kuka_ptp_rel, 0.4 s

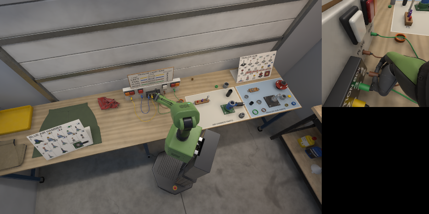R joints 9 29 59 -69 155, 427 -525 34, 54 -21 -81, -77 -52 -38, 3, tips 18 34 106, 19 58 108, 7 45 63, -10 43 56. Torso joints 863. Base. Camera 43 312 1600, 18 -42 -89, -92 -40 0

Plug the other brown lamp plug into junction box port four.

PTP_REL {A1 2.26, A2 0.20, A3 -3.53, A4 1.54, A5 -1.12}
GRIP(0.0)
